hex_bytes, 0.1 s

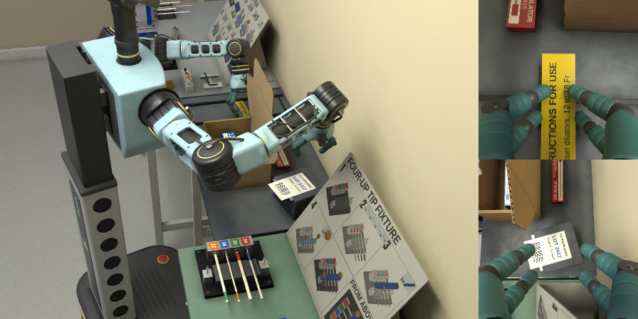R 201 926 1226, -9 91 41, 98 0 22, 51, tips 19 -34 131, 19 33 131, -19 33 131, -19 -33 131. L 40 1132 1683, 12 88 -47, -97 0 -24, 17, tips 19 18 129, 19 -16 128, -19 -26 131, -19 27 131. Base. Camera 1157, 1 62 78, 100 -2 0

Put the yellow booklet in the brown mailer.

8008008008008008008BD800800800800800800800800800800800800857800762800800800B2A8008008008008008008008008008007F880C800800800
